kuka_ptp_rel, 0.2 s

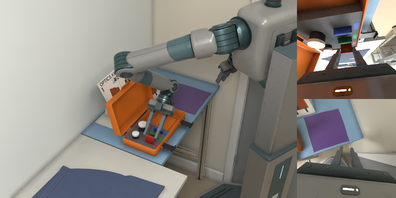R joints -11 -1 -24 135 -15 -101 16, 401 -115 144, 42 0 -91, 0 -100 0, 30. L joints 64 46 -125 114 62 -97 23, 285 439 82, -33 65 -69, -89 -46 -1, 49. Torso joints 942. Base. Camera -927 1266 1337, 68 -45 -58, -56 -83 0

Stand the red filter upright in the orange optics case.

L: PTP_REL {A1 -0.22, A2 -0.18, A3 0.00, A4 -0.43, A5 -0.10, A6 0.22, A7 -0.11}
L: GRIP(38.9)
